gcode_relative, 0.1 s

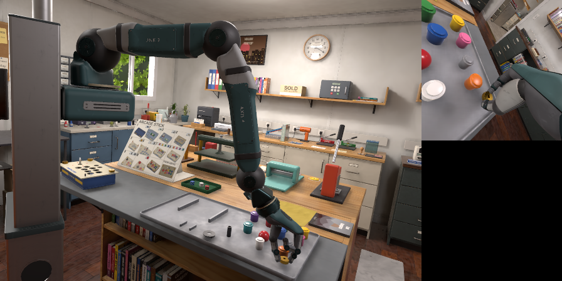R 450 -410 37, -8 -10 -99, 79 -61 0, 7, tips 15 31 124, 16 64 125, 7 44 69. Base. Camera -138 -836 452, 58 80 -16, 82 -57 9

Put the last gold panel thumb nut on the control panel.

G91 G1 X-0.9 Y5.4 Z18.0 A-0.1 B0.0 C0.5 S0.0
M100 (middle) 0.0 0.0 -1.9
